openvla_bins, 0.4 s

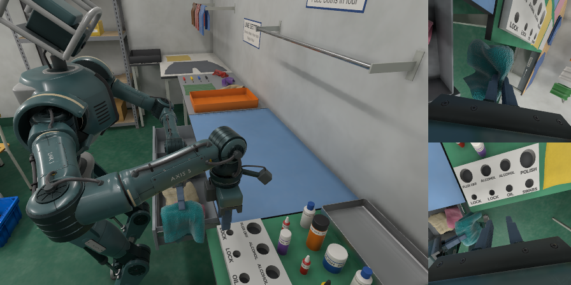R 24 184 593, -1 86 51, 20 50 -84, 28. L -104 208 796, 16 93 -34, 13 -36 -92, 10. Base. Camera 1472, 0 -86 -52

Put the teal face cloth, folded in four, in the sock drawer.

128 128 128 128 128 128 66 128 154 142 128 128 128 18 128 128 128
